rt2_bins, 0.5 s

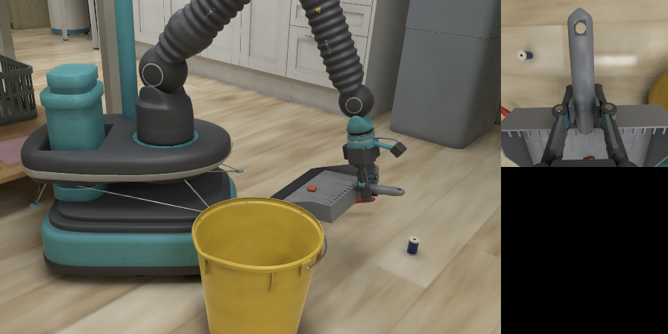R 573 -203 269, 25 -9 -96, -68 -73 -10, 20. Camera 205 -1216 798, 7 91 -42, 100 -6 4

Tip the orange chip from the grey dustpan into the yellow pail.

0 98 92 203 115 140 64 253
